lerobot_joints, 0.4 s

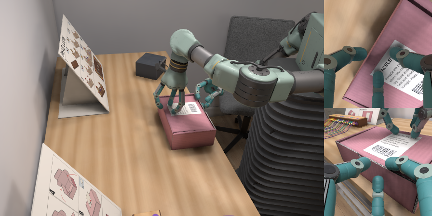R joints 28 18 -45 115 -140 41 -78, 476 106 73, 41 90 -10, 71 -39 -58, 25, tips 0 -21 146, 18 10 146, -18 11 146. L joints 93 31 -89 82 -131 109 -84, 602 195 89, 15 5 -99, -17 -98 -8, 39, tips 0 27 147, 23 -13 146, -26 -14 147. Torso joints 264. Base. Camera 535 1051 675, 9 -82 -57, -99 -13 4
{"right_j1.pos": 27.5, "right_j2.pos": 18.3, "right_j3.pos": -44.6, "right_j4.pos": 115.3, "right_j5.pos": -139.8, "right_j6.pos": 41.0, "right_j7.pos": -77.6, "right_grip.pos": 18, "right_thumb_x.pos": 0.0, "right_thumb_y.pos": -20.7, "right_thumb_z.pos": 146.1, "right_index_x.pos": 17.7, "right_index_y.pos": 10.2, "right_index_z.pos": 146.4, "right_middle_x.pos": -17.9, "right_middle_y.pos": 10.5, "right_middle_z.pos": 146.4, "left_j1.pos": 93.4, "left_j2.pos": 31.3, "left_j3.pos": -89.2, "left_j4.pos": 82.4, "left_j5.pos": -131.2, "left_j6.pos": 109.4, "left_j7.pos": -84.2, "left_grip.pos": 28, "left_thumb_x.pos": 0.0, "left_thumb_y.pos": 27.3, "left_thumb_z.pos": 147.3, "left_index_x.pos": 22.6, "left_index_y.pos": -13.3, "left_index_z.pos": 146.2, "left_middle_x.pos": -25.5, "left_middle_y.pos": -14.4, "left_middle_z.pos": 147.2, "t1.pos": 264.2, "forward.pos": 0.0, "left.pos": 0.0, "turn_left.pos": 0.0}

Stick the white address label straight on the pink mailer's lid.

{"right_j1.pos": 28.3, "right_j2.pos": 18.1, "right_j3.pos": -44.8, "right_j4.pos": 114.1, "right_j5.pos": -138.8, "right_j6.pos": 40.5, "right_j7.pos": -78.1, "right_grip.pos": 18, "right_thumb_x.pos": 0.0, "right_thumb_y.pos": -20.7, "right_thumb_z.pos": 146.1, "right_index_x.pos": 17.7, "right_index_y.pos": 10.3, "right_index_z.pos": 146.4, "right_middle_x.pos": -17.8, "right_middle_y.pos": 10.5, "right_middle_z.pos": 146.1, "left_j1.pos": 92.3, "left_j2.pos": 33.3, "left_j3.pos": -89.0, "left_j4.pos": 90.9, "left_j5.pos": -132.5, "left_j6.pos": 109.7, "left_j7.pos": -78.0, "left_grip.pos": 22, "left_thumb_x.pos": 0.0, "left_thumb_y.pos": 21.8, "left_thumb_z.pos": 145.0, "left_index_x.pos": 18.7, "left_index_y.pos": -10.8, "left_index_z.pos": 144.7, "left_middle_x.pos": -20.1, "left_middle_y.pos": -11.2, "left_middle_z.pos": 144.6, "t1.pos": 264.4, "forward.pos": -0.1, "left.pos": -0.1, "turn_left.pos": 0.0}
